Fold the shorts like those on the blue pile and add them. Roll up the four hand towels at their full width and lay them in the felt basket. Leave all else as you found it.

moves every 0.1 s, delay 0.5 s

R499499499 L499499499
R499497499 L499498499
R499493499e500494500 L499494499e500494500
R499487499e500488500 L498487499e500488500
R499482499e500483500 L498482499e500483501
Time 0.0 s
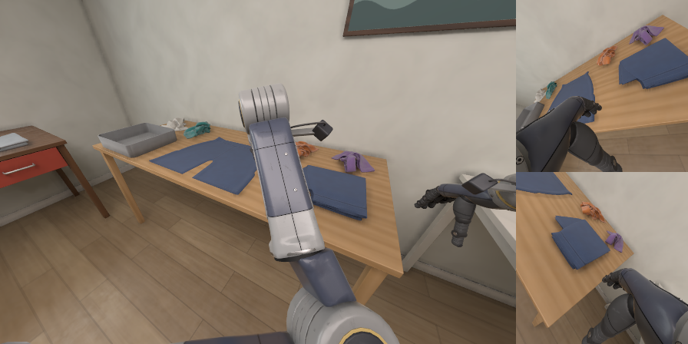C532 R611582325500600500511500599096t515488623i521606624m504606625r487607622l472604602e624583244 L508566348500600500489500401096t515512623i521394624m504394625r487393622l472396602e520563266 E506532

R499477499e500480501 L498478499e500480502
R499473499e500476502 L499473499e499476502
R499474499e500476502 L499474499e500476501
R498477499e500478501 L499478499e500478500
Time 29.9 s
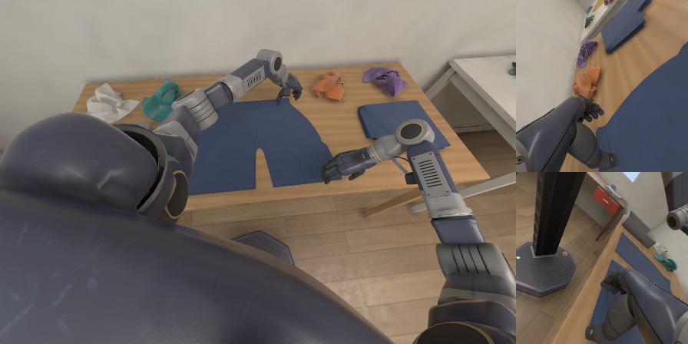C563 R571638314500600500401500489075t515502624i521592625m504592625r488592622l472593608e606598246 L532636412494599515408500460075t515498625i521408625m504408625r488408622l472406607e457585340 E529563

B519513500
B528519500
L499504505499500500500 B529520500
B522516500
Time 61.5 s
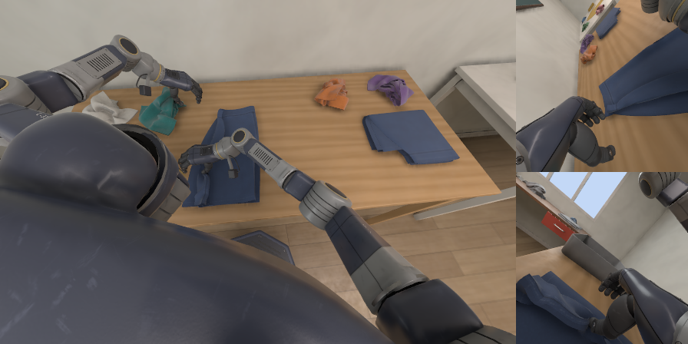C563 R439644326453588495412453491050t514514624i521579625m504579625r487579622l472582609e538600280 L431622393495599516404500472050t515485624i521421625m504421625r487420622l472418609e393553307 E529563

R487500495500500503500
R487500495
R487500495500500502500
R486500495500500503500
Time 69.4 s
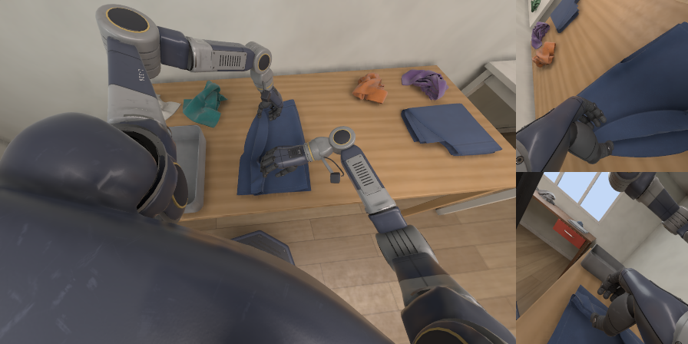C563 R510633317457590496410457490035t515522624i521572625m504572625r487573622l472574609e585611256 L508633382465594501407466485035t515478624i521428625m504428625r488428622l472425609e440546343 E529563

R498506499
hold
hold
hold
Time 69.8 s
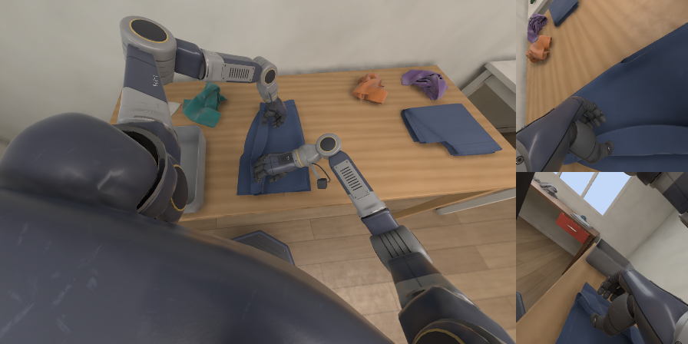C563 R505641315462593496408462490035t515522624i521572625m504572625r487573622l472574609e582613256 L512643381465594499408465481035t515478624i521428625m504428625r488428622l472425609e444551345 E529563

hold
hold
hold
L500499499
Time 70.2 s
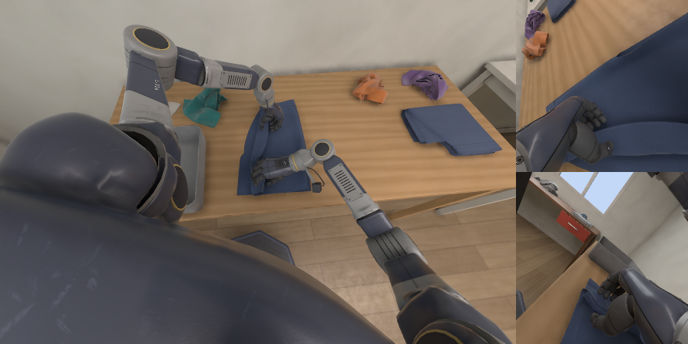C563 R504646315462593496408462490035t515522624i521572625m504572625r487573622l472574609e581614255 L510647380466594498408466480035t515478624i521428625m504428625r488428622l472425609e443554345 E529563

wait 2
R497499498 L495499498
R494499498 L490499497
R492499498 L488499497
R492499498 L489499498
R492500497 L489499498
R493500498 L490499497
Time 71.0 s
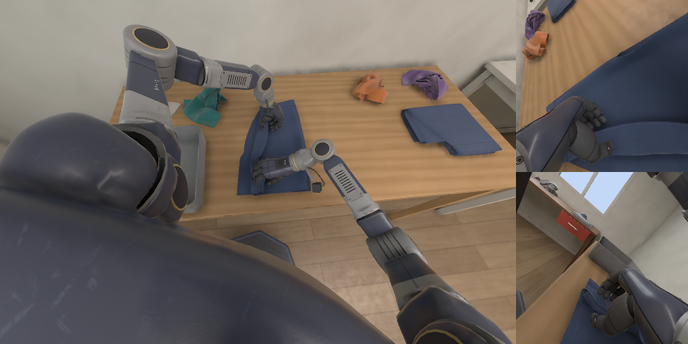C563 R504646315462593496408462490035t515522624i521572625m504572625r487573622l472574609e581614255 L510647380466594498408466480035t515478624i521428625m504428625r488428622l472425609e443554345 E529563

R496499498 L494499498
hold
hold
hold
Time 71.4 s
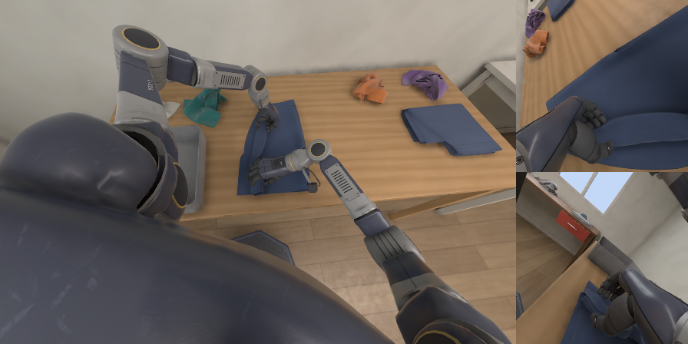C563 R500646315462593496408462490035t515522624i521572625m504572625r487573622l472574609e580614256 L505647380466594498408466480035t515478624i521428625m504428625r488428622l472425609e439553344 E529563

R501500499t500501500m500499500r500496500l500496500 Lt500499500i500501500m500501500r500505500l500505500
R502500499t500507499i500497500m500498499r500494500l500494500 Lt500493499i500504499m500502499r500506500l500507500
R503500499t500504500m500496500r500497500l500497500 L501500499t500497500i500503500m500503500r500503500l500503500
R503500499t500504500i500496500m500495500r500495500l500496500 L503500499t500494499i500503500m500502500r500503500l500503500
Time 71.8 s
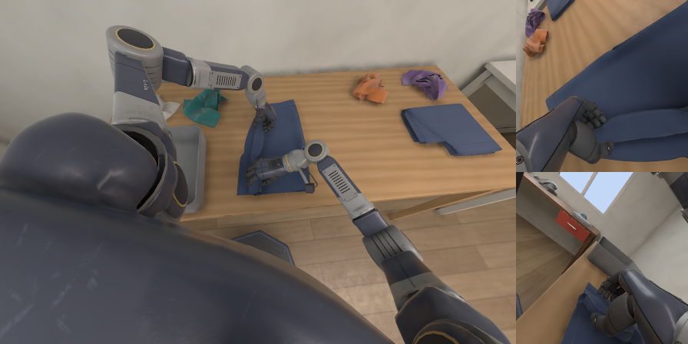C563 R499646314462593496408462490035t515522624i521572625m504572625r487573622l472574609e579615256 L503647380466594498408466480035t515478624i521428625m504428625r488428622l472425609e436553343 E529563

R503500499t500502500i500496500r500497500 L503500500t501484496i500508498m500505499r500503500l500502500
R503500499t500503500i500496500m500495500r500495500l500495500 L503500500t500497500i500504500m500505500r500505500l500505500
R503500499t500503500i500496500m500495500 L503500499t500500501i500503500r500504500
R503500499t500503500i500496500m500495500r500495500l501495500 L503500499t499504503m500503501r500505500l500505500
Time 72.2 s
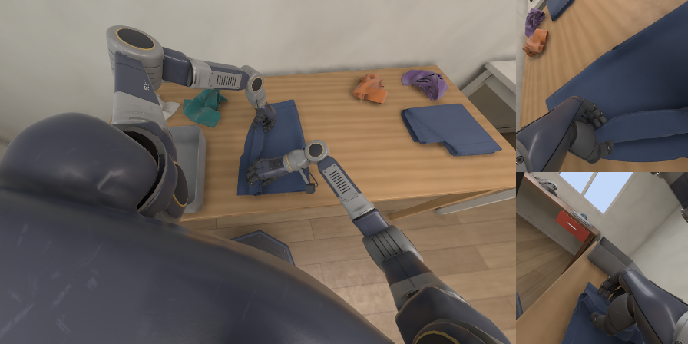C563 R499646314462593496408462490030t515525624i521570625m504570625r487568622l472570609e579615256 L503647380466594498408466480030t515475624i521430625m504429625r488432622l472430609e437553343 E529563

R503501499t500503500i500496500m500495500 L503500499t500500501i500503500m500504500
R503501499t500503500i500496500m500495500r500495500l500495500 L503500499t500497500m500505500r500505500l500505500
R503500499t500503500i500496500m500496500 L503500499t500495500i500503501m500505500
R503500499t500504500i500495500m500495500r500495500l500494500 L503500499i500503500m500505500r500505500l501506500
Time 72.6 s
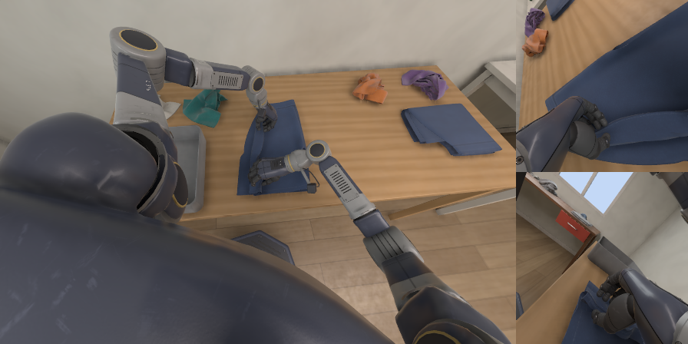C563 R500646314462593496408462490022t515528624i521566625m504565625r487564622l472566610e580615256 L504647380466594498408466480016t516466623i521436624m504435625r488436622l472434609e437554343 E529563

R503501499t500504500i500495500m500495500r500495500l500494500 L503500499t500496500i500504500m500505500r500506500l501506500
R503501499t500504500i500495500m500495500r500494500l500494500 L503500499t500495500i500506500m500505500r500506500l500506500
Rt500504500i500495500m500494500r500494500l500494500 L502500499t500495500m500505500r500506500l500506500
Rt500504500i500495500m500494499r500494500l500494500 Lt500495500i500505500m500505500r500506500l500506500
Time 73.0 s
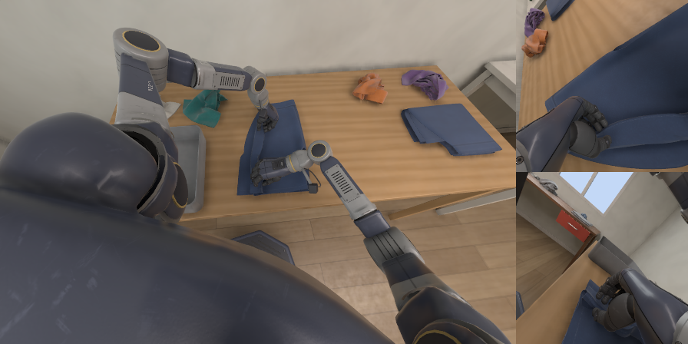C563 R501647315462593496408462490013t515531624i521561625m504559625r487559622l472561610e580615255 L505648380466594498408466480014t515467624i521438625m504439625r487441622l472439609e438554344 E529563

Rt500504500i500495499m500494499r500495500 Lt500495500i500506500m500505500
Rt500505500i500494499 L500499499t500494500i500506500m500505500
Rt500506500i500495499 Li500507498m500506499
Rt500507500i500495499 Lt500492498i500506498m500503499
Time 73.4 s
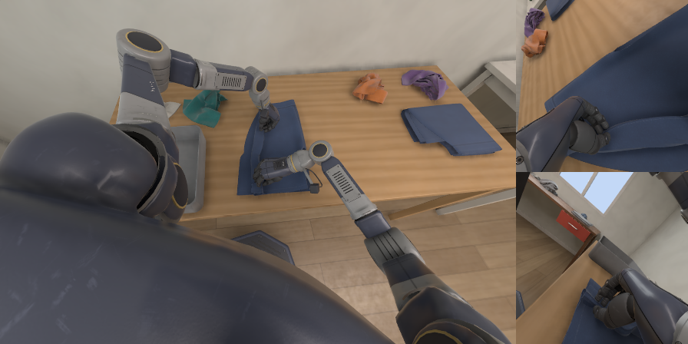C563 R503647315462593496408462490004t515536624i521555625m504553626r487553622l472554610e580615255 L506648380466594498408466480003t515462625i521443626m504445625r487447622l472446609e439555344 E529563

Rt500511497i499494498m500496499 Lt502478491i499513495m500506497
Rt502526489i498486494m501492496 Lt504463482i497521490m501510494
Rt504538480i497479490m501488494 Lt505460478i496524488m501512493
Rt505541477i497477489m501488493 Lt506463479
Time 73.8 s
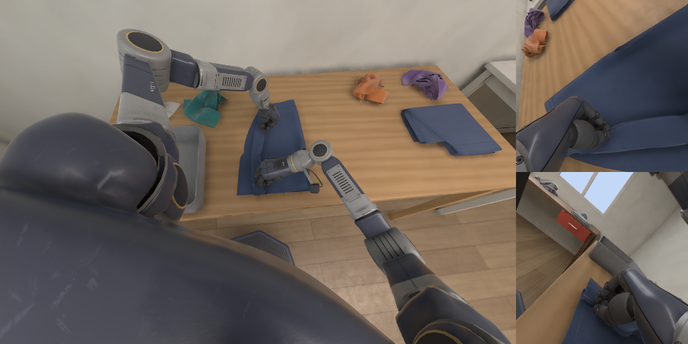C563 R503647315462593496408462490000t515537625i521551626m504549626r487547622l472549610e580615255 L506648380466594498408466480000t515458625i521448626m504450626r487452622l472451609e440555344 E529563

hold
hold
R497495499500500496500 L497495499501500497500
R493490498501500492500 L494491499502501493500
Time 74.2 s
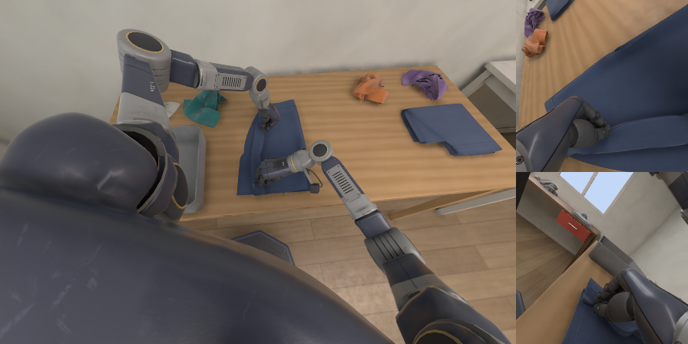C563 R503647315462593496408462490000t515539625i522551626m504548626r487547622l472549610e580615255 L506648380466594498408466480000t514453624i523449626m504452626r487453622l472451609e440555344 E529563

R491488498502500491500 L491490499502501491500e477501493
R491489497501500491500t505539478e504488515 L491490499501500491500e478502492
R489491497501500491500 L490491499501500491500
R487493498501500491500 L489494498502501492500
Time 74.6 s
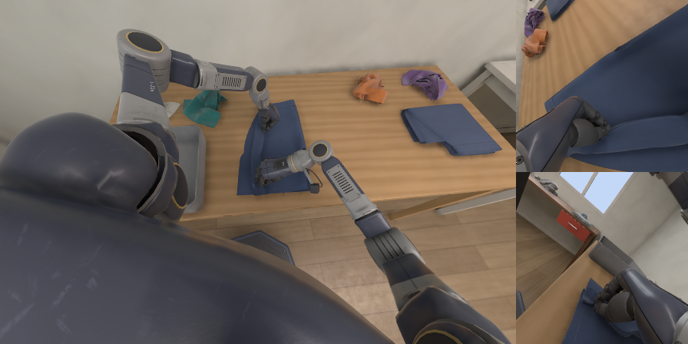C563 R502647315463593496408463491000t515540625i521550626m506548626r487547622l472549610e580615255 L506648380466594498408467480000t514451624i523449626m504452626r487453622l472451609e440555344 E529563

R486493498501500491500 L488495499502501492500
R487494497501500492500 L489495499501500493500
R492496497501500495500 L493497499501500496500
hold
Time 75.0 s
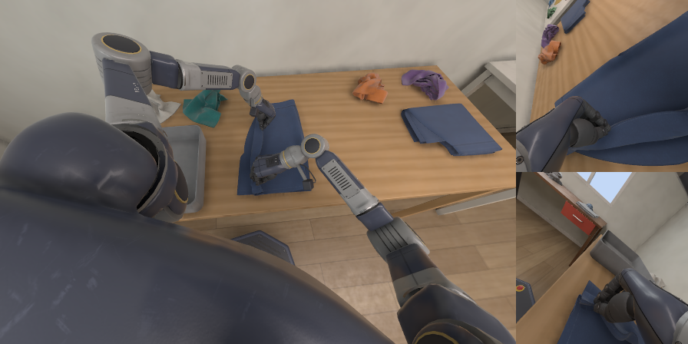C563 R499643314476597498403476490000t515540625i521550626m506548626r487547622l472549610e582611260 L503644381479598501404480480000t514451624i523449626m504452626r487453622l472451609e430555341 E529563

L501499499500500500500
hold
hold
hold
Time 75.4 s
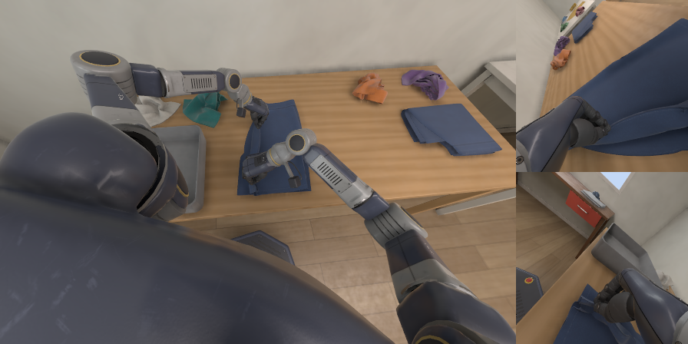C563 R494640314489599499401489490000t515540625i521550626m506548626r487547622l472549610e580606268 L498642381490599503402491481000t514451624i523449626m504452626r487453622l472451609e420559335 E529563

Lt501506501i498501500m500498500r500496500l500496500
Lt500506500i499500500m499497500
Lt500506500
Lt499501499r500499500
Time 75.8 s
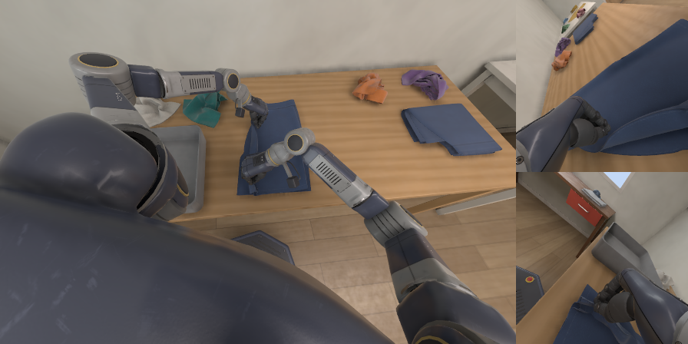C563 R494640314490599499401489490000t515540625i521550626m506548626r487547622l472549610e579605268 L498642381490599504402491481000t514451624i523449626m504452626r487453622l472451609e419560335 E529563

Lt500498499i500502499m499500500
Lt501496499m500501500
hold
Lt501497499
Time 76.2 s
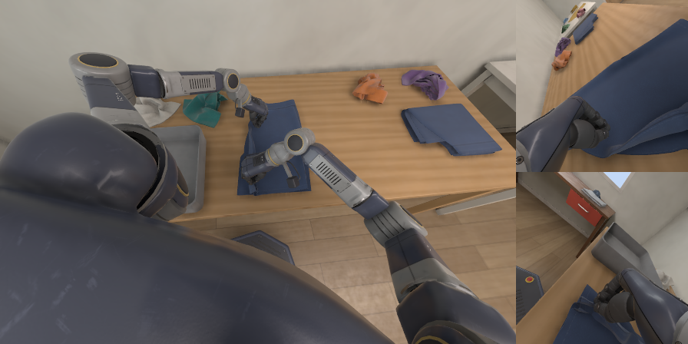C563 R494640314490599499401489490000t515540625i521550626m506548626r487547622l472549610e579605268 L498642381490599504402491481000t514456624i522448626m504450625r487449622l472448609e419560335 E529563

Lt501498499i500499500
hold
hold
Lt501497499
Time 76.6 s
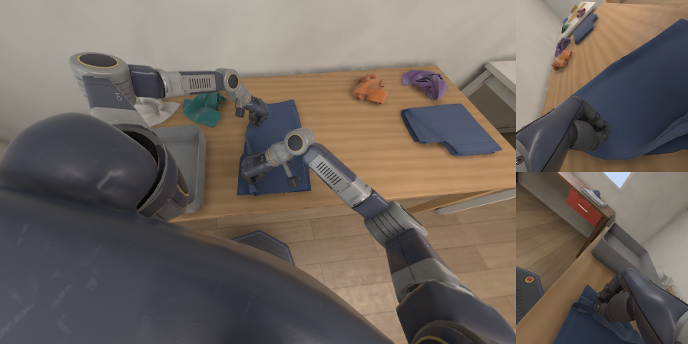C563 R494640314489599499401489490000t515540625i521550626m506548626r487547622l472549610e579605268 L498642381490599504402491481000t513458624i522451625m503450626r487449622l472447609e419560335 E529563

Lt501496499
hold
hold
Lt501497499
hold
Li501498501
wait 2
Lm501501499
hold
Lt500497499i499501499
hold
Lt500496499
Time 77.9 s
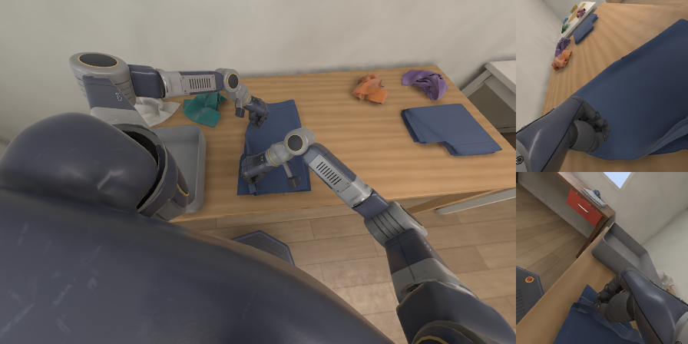C563 R494640314489599499401489490000t515540625i521550626m506548626r487547622l472549610e579605268 L498642381490599504402491481000t513458624i523450626m503450626r487449622l472447609e419560335 E529563

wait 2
R494500498501500497500 L498503493t500497499
R487501498501500494500 L496506488
R484502497501500493500 L496508487
R485502497501500494500 L495507487e497499498
R490502497501500494500 L493504488
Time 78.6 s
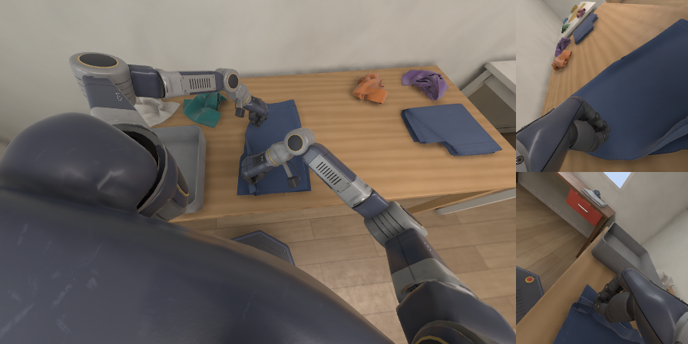C563 R494640314489599499401489490000t515540625i521550626m506548626r487547622l472549610e579605268 L498642381490599504402491481000t513458624i522451625m504450625r487449622l472447609e419560335 E529563

R493502498501500495500 L492501489
R494502498501500496500 L491500488
R494502498501500496500 L490500489i501498501
R494502498501500496500 L490500489
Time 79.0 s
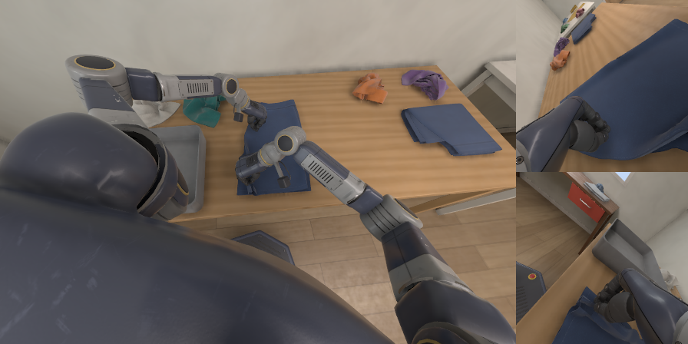C563 R489641313497600500401497490000t515540625i521551626m506548626r487547622l472549610e576603272 L497645377490599504402491481000t513458624i522451625m504450625r487449622l472447609e417560333 E529563

R494502498501500496500 L490500489
R494502498501500495500 L490500490
R495502498500500495500 L490500490i500501500e493497494
R495503498500500496500 L490499491
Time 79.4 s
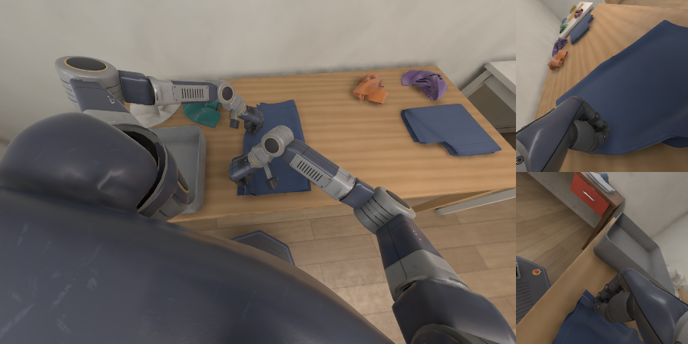C563 R486642313505600501401505490000t515540625i521551626m506548626r487547622l472549610e572601276 L493646373490599504402491481000t513458624i522451625m504450625r487449622l472447609e413559331 E529563

R496504498501500496500 L490499493
R496504498501500495500 L490499494i499502499
R496504498501500495500 L490500494
R495504498501500496500 L490499494
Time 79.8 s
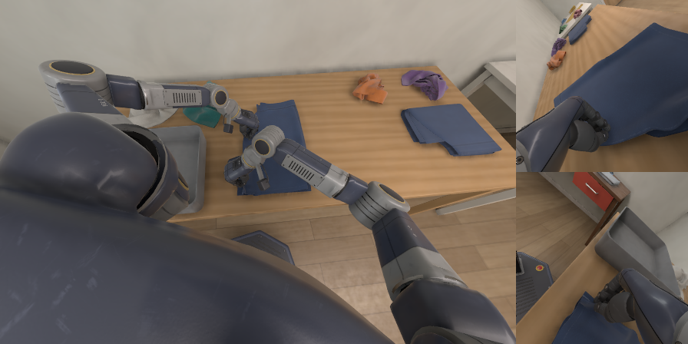C563 R483644313512599502401512490000t515540625i521551626m506549626r487547622l472549610e569599279 L489647369491599504402491481000t513457623i523449626m504449625r487449622l472447609e409559327 E529563

R496504498501500496500 L490499494t500497499
R498503499 L494499496
hold
hold
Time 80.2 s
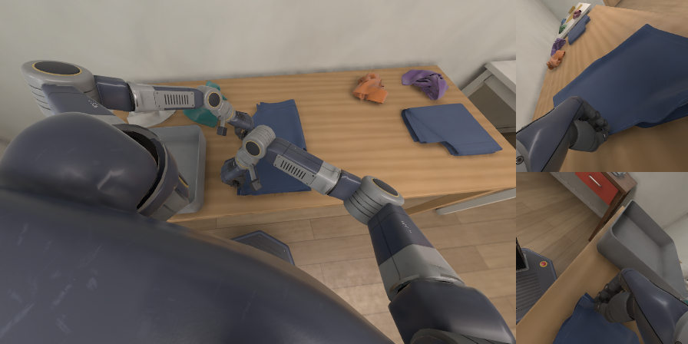C563 R482645313517598502402518490000t515541625i521551626m506549626r487547622l472549610e565597281 L485646366490599504402491481000t513457623i523449626m504449625r487449622l472447609e405557324 E529563

hold
hold
R500499498
hold
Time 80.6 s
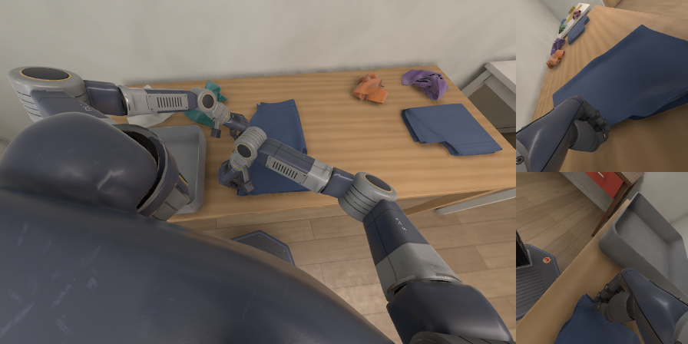C563 R480647312524597503404524490000t515541625i521551626m506549626r487547622l472549610e562595283 L480646364491599504402491481000t513457623i522449626m504449625r487449622l472447609e403558321 E529563

R500499498
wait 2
R497500498t505538479
R493501498t503530485i498483492m499491494r500502500l500502500 Li499503500
R490500498t501508496i499499498m499505499r500506499l500510500e491495504
R489498497t500501499i500503500m499504499r500507500l500506500
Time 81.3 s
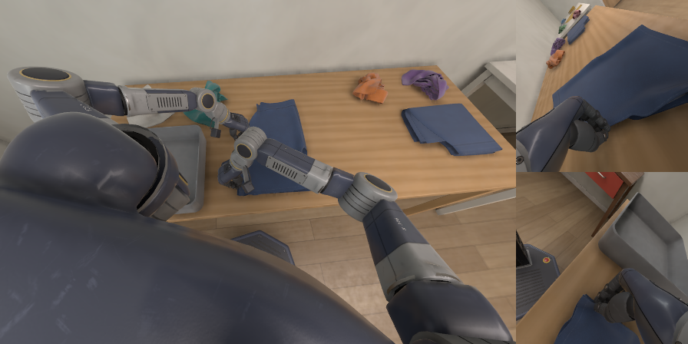C563 R480647312524597503403524490000t515541625i521551626m506549626r487547622l472549610e562595283 L480646364490599504402491481000t513457623i522449626m504449625r487449622l472447609e402558321 E529563

R490496497t500490500i500510499m501513500r500510500l500512500
R492495498t501479500i500519498m501518499r500518501l501515500
R495496498t501474500i499520499m501521499r500520500l501520500 L501499498
Rt500484500i500514500m500515500
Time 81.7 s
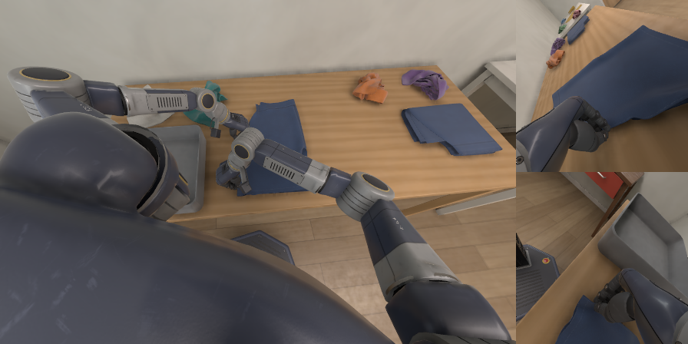C563 R478647312524597503403524490000t515541625i521552626m503549626r487548622l472550610e560595283 L480646364490599504402491481000t513457623i522449626m504449625r487449622l472447609e402558321 E529563

Rt500495500i500505501m500507501r500508500
Rr500503500 Lt500497499
Rm500499500
L500499499
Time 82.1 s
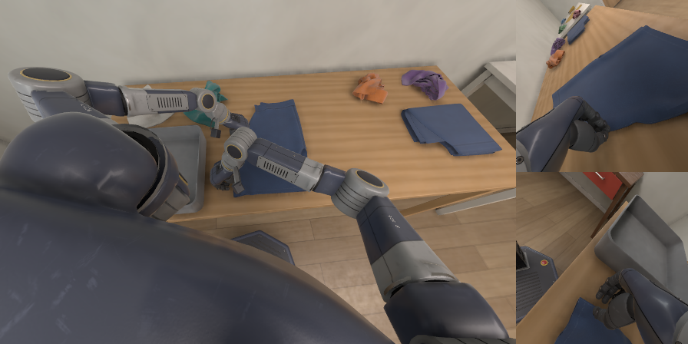C563 R474646311524597503403524490013t515533624i521561625m504561625r487559622l472562610e557594285 L480647364490599504402491481000t513458624i522450626m504449625r487449622l472447609e403558321 E529563

R501496499500500501500t500495500i500505500m500505500r500506500l500506500 L499496499t500498499i500499500m500501500r500499500l500499500
R503485499499500503500t500490500i500509500m500510500r500510500l500508500 L497485498t499509501i501489502m499491501r499490501l498490502
R504475499499500506500i500509500e504498502 L496475498t499526501i503474502m499480501r500479501l498477502e495485494
R505470499499500507500l500505499e512496501 L495472498t500532501i501466501m500472500r500469500l500474500e495483493
R510473500500502506500e517496500 L494474499500499500500t501527499i499474498r501477499l501480499e495486493
R526481505500507504500 L493481500500498500500t501514499i498485498m501486499l501488498e493492491
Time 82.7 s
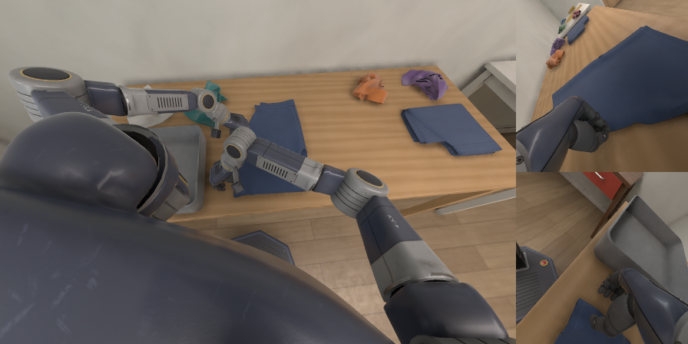C563 R474646311524597503403524490041t515519624i521575626m504575625r487575622l473576610e557594285 L480647364490599504402491481000t513458624i522450625m504449625r487449622l472447609e403558321 E529563

R541488509500512503500l500501500 L491487503501497499500t501505499m500492499r500495499l501492499e494496491
R548490510501514502500 L491490504501497499500t501501500l501495499e495496493
R548490510501514501500 L491489504501497499500i500500499m500497500
R547490510501513501500 L491489503501497499500
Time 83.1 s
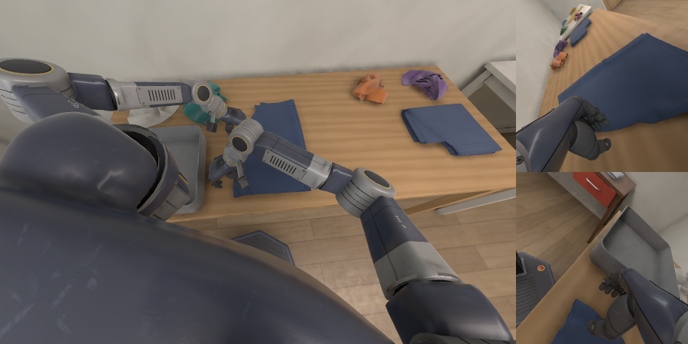C563 R475637312517599502402517490059t515510624i521584626m504584625r487584622l473585610e561593285 L478638364490599504402491481033t512478625i524430628m503432626r487430623l470427612e401552318 E529563

R546491509500513501500 L490490502500497499500
R546490510500513501500 L490489503501497499500t501499500
R547490511501513502500 L490489504501496499500i499500500
R547490510501514502500 L491489503501496499500
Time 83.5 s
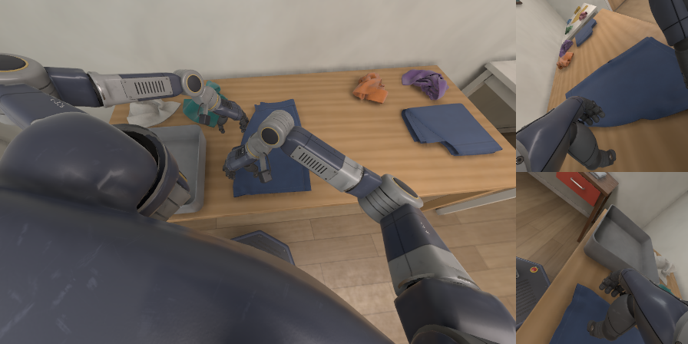C563 R490630315511599501401511505060t515509624i521584626m504584625r487585622l473587609e575595280 L474631365491600504403493477061t513492624i522415626m504417625r487416622l472413610e398549314 E529563

R547490510500514501500e522500483 L491489503501497500500
R547490510500513501500e521498484 L491489503501497500500e498495495
R547490510501513501500 L491489504501497499500e497494493
R547489510501513501500 L491489504501497499500
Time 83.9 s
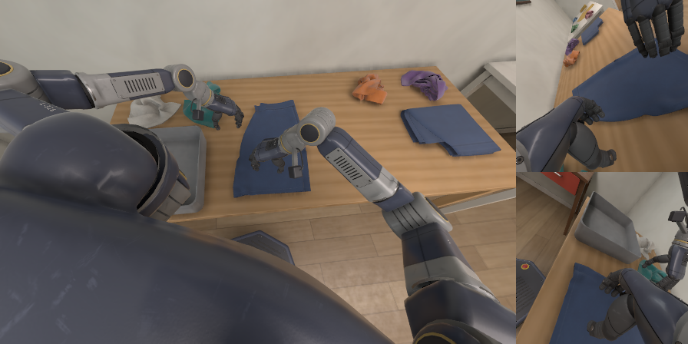C563 R510627320509600499404509525060t515509624i521584626m504584625r487585622l473587609e588598270 L470628367493600505404494473061t514492624i522416625m504416625r487415622l472413609e395549310 E529563

R547490510501514501500 L490490503500496499500
R547490510501514502500 L490489503500496499500
R547490510501513502500 L491489503501497499500
R547490510501513501500 L491489503501497499500
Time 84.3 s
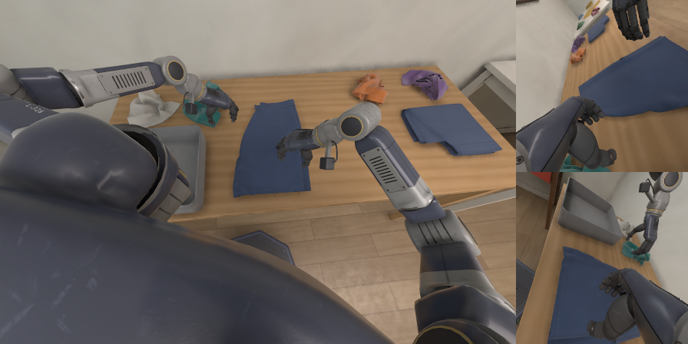C563 R531621325506600499411506545060t515509624i521584626m504584625r487585622l473587609e597598261 L466622369493600506406496467061t515491624i521416625m504416625r487415622l472413609e393546307 E529563

R547490510500514501500e511492491 L491489503501497499500
R547490510500514502500e510491492 L491489504501497499500
R541491508501512501500e508493494 L491491503501497500500
R523495504 L495495501
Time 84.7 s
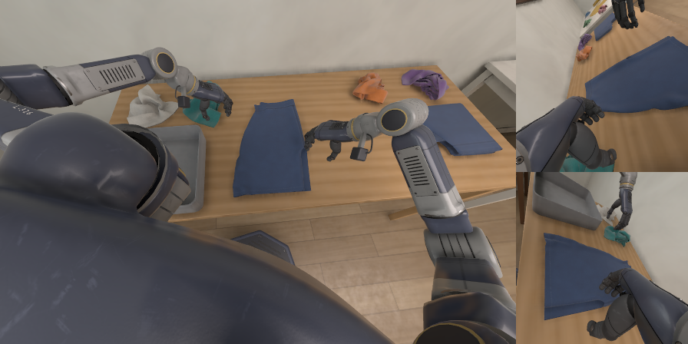C563 R552617330503600499422503563060t515509624i521584626m504584625r487585622l473587609e603597254 L462617372495600506407498462061t515491624i521416625m504416625r487415622l472413609e392544304 E529563

hold
R500499499500500500500
hold
B500499502
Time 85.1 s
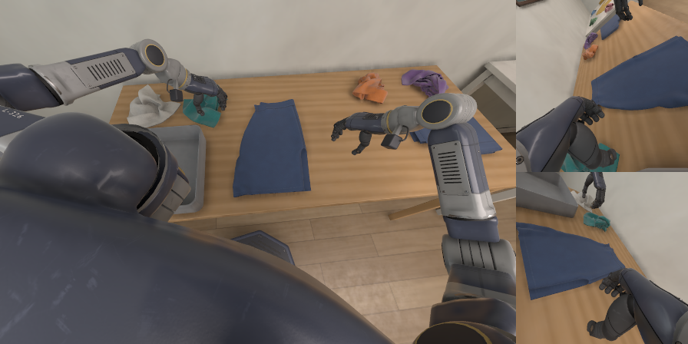C563 R572613335500600499437501578060t515509624i521584626m504584625r487585622l473587609e608595249 L457613374496600507409500458061t515491624i521416625m504416625r487415622l472413609e390544300 E529563

R500500498 B503496509
B507490521
B511483535
B515476548
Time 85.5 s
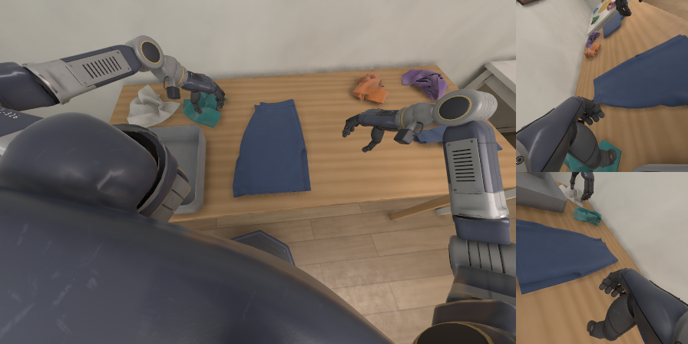C563 R578612336500600500441500581060t515509624i521584626m504584625r487585622l473587609e609594249 L456612374496600508410500457061t515491624i521416625m504416625r487415622l472413609e390543300 E529563

B518472557
B521469565
B523467570
B524465573
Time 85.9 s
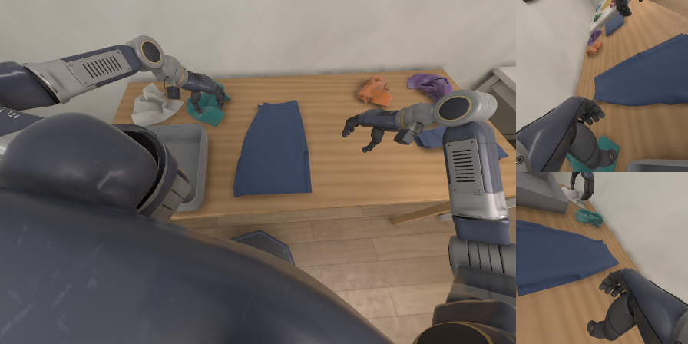C562 R578611336500600500441500581060t515509624i521584626m504584625r487585622l473587609e609594247 L457612374496600508410500457061t515491624i521416625m504416625r487415622l472413609e391543301 E529563

L500499499 B524465574
B523466571
B522469565
B519473558
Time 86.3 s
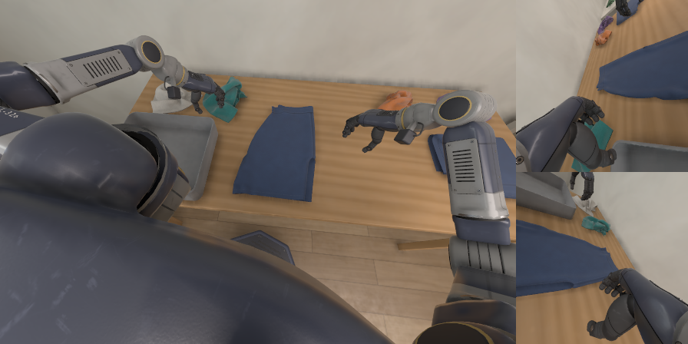C562 R578612336500600500441500581060t515509624i521584626m504584625r487585622l473587609e607594246 L456612375496600508410500457061t515491624i521416625m504416625r487415622l472413609e390543303 E529563

B515477549
B511482537
B507488523
B503495510
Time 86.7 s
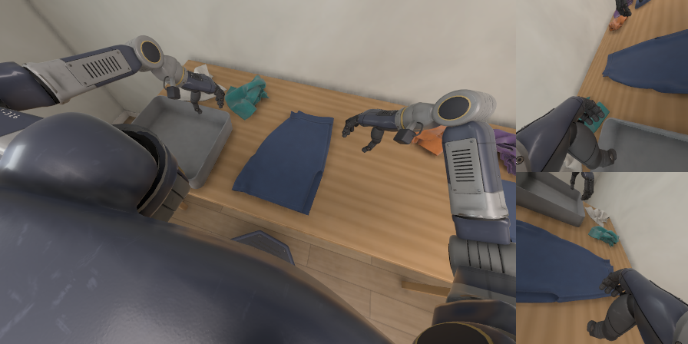C562 R578612336500600500441500581060t515509624i521584626m504584625r487585622l473587609e607594246 L456612374496600508410500457061t515491624i521416625m504416625r487415622l472413609e389543302 E529563

hold
hold
hold
hold
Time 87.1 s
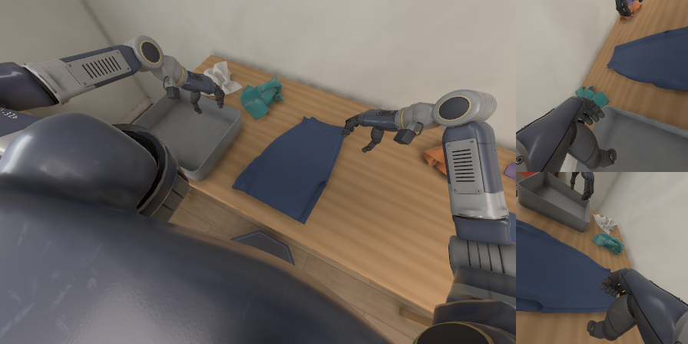C563 R578612336500600500441500581060t515509624i521584626m504584625r487585622l473587609e607594248 L456612374496600508410500457061t515491624i521416625m504416625r487415622l472413609e389543300 E529563

hold
hold
hold
hold
